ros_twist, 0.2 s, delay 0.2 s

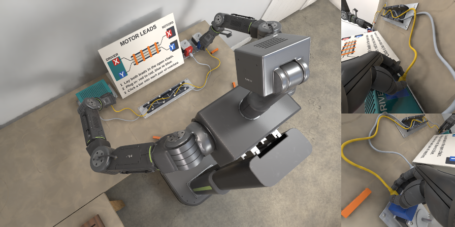R 529 -358 39, 16 -17 -97, -12 97 -20, 8, tips 14 29 105, 21 49 105, 6 50 106, -8 36 47, -18 35 43. L 530 289 39, 40 -2 -91, 11 99 3, 7, tips 14 -30 104, 21 -50 105, 5 -50 105, -9 -36 47, -18 -35 43. Base. Camera 11 350 1133, 25 -25 -94, -58 -81 6

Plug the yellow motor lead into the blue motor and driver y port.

right_twist: {linear: {x: -0.022, y: 0.002, z: 0.020}, angular: {x: -0.01, y: 0.03, z: 0.02}}
right_gripper: {position: 0.014}
right_thumb: {thumb_x: -0.003, thumb_y: -0.010, thumb_z: 0.001}
right_index: {index_x: 0.001, index_y: 0.012, index_z: 0.002}
right_middle: {middle_x: 0.001, middle_y: 0.010, middle_z: 0.002}
right_ring: {ring_x: 0.000, ring_y: 0.000, ring_z: 0.000}
right_little: {little_x: 0.000, little_y: 0.000, little_z: 0.000}
left_twist: {linear: {x: -0.022, y: 0.000, z: 0.019}, angular: {x: 0.00, y: 0.01, z: -0.01}}
left_gripper: {position: 0.014}
left_thumb: {thumb_x: -0.003, thumb_y: 0.013, thumb_z: 0.001}
left_index: {index_x: -0.001, index_y: -0.013, index_z: 0.002}
left_middle: {middle_x: 0.000, middle_y: -0.006, middle_z: 0.001}
left_ring: {ring_x: 0.000, ring_y: 0.000, ring_z: 0.000}
left_little: {little_x: 0.000, little_y: 0.000, little_z: 0.000}
cmd_vel: {linear: {x: 0.002, y: 0.000}, angular: {z: 0.00}}
